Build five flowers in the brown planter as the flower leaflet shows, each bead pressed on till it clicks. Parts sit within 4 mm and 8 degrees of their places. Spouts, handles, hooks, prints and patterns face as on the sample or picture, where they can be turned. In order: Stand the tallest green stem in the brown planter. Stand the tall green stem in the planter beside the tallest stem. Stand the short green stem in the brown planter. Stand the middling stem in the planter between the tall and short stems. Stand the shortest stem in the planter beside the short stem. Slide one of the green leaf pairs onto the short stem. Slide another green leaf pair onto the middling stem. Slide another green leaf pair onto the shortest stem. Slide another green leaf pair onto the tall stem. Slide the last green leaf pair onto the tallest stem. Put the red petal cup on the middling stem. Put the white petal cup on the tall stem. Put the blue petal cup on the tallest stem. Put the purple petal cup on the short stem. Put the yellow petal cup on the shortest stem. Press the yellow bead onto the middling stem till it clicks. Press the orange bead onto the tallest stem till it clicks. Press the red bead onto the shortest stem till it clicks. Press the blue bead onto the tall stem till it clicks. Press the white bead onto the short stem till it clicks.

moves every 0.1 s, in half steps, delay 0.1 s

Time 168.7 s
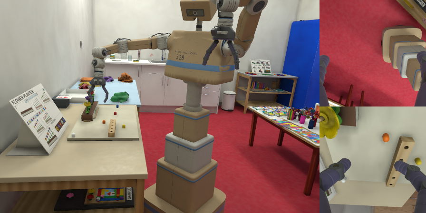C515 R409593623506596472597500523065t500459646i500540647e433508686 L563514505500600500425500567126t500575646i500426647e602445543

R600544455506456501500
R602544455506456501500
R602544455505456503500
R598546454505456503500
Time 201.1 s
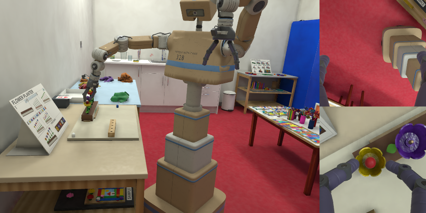C515 R387592635468594513539500592040t500471646i500528646e436503665 L563514504500600500425500567126t500575646i500426647e603445543

R532454570500534498500e486468546
R541466591500546498500e488462557
R548488605500552498500e493474560
R551512611502556499500e496488559
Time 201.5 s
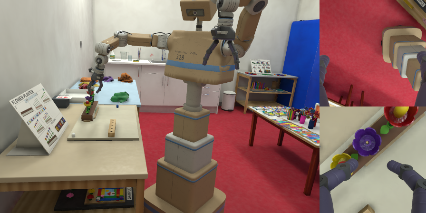C515 R396584654474594522567501575042t500470646i500529646e433494681 L563514504500600500425500567126t500575646i500426647e603445543

R551532610502556499500e496506557
R552546608500554498500e498522559
R547550602500552498500
R548554607502552499500
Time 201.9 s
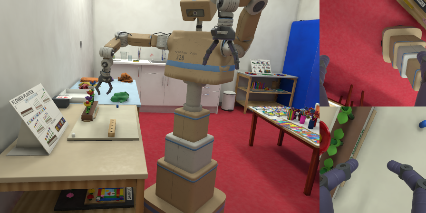C515 R405592675484594530589500547042t500470646i500529646e433496692 L563514504500600500425500567126t500575646i500426647e602446543

R548554605500552500500
R548556605500552500500
R547556600500550500500
R543554593500546500500
